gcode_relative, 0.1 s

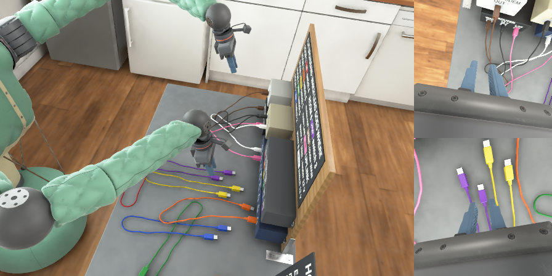R 900 31 55, 31 2 -95, 6 -100 0, 22. L 887 415 214, 39 2 -92, 6 -100 0, 22. Camera 968 -636 902, -10 68 -72, 97 23 8

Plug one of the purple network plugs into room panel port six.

T1 G91 G1 X2.6 Y-0.2 Z-9.4
